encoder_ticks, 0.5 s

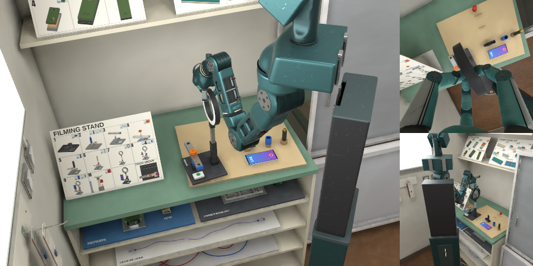R joints 40 28 125 8 -101 158, 430 -303 389, 10 -28 -96, -94 28 -18, 12, tips 0 -9 148, 22 13 153, -7 4 146. Torso joints 830. Base. Camera -135 1002 1375, 33 -70 -64, -93 -37 -7
2503,2366,3473,2137,893,3848,12,0,-9,148,22,13,153,-7,4,146,830,0,0,2048

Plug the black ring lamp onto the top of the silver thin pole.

2503,2366,3480,2138,891,3850,0,0,-3,144,-5,-2,138,4,-2,139,830,0,0,2048
